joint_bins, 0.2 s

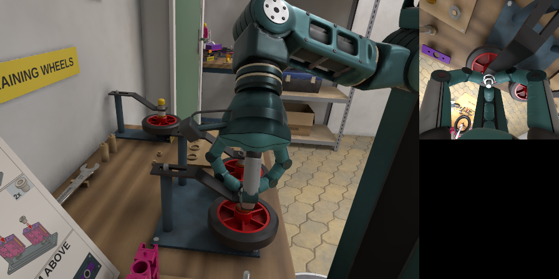R joints 19 -1 107 38 -93 113, 397 -38 81, 0 0 -100, -58 -82 0, 24, tips 0 -20 136, 17 10 136, -18 10 137. Torso joints 835. Base. Camera 615 217 329, -46 -78 -43, -87 49 4

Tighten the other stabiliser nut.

128 128 129 128 128 127 24 128 132 128 125 126 128 133 125 127 128 128 128 128
